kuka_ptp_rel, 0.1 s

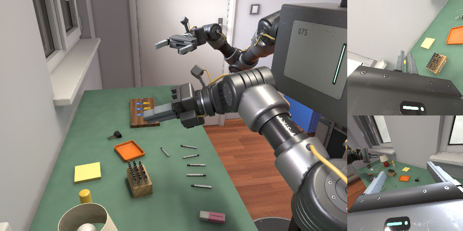R joints -20 48 60 128 -58 20 -107, 412 -446 298, 81 58 -7, 59 -81 4, 110. L joints 67 20 -64 120 -55 -73 55, 596 4 243, 87 -37 -31, -44 -34 -83, 7. Torso joints 720. Camera 707 550 527, -27 -85 -45, -95 30 -1

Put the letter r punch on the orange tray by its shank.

L: PTP_REL {A1 -2.04, A2 -1.97, A3 0.55, A4 -2.59, A5 2.63, A6 -2.73, A7 3.48}
L: GRIP(8.6)
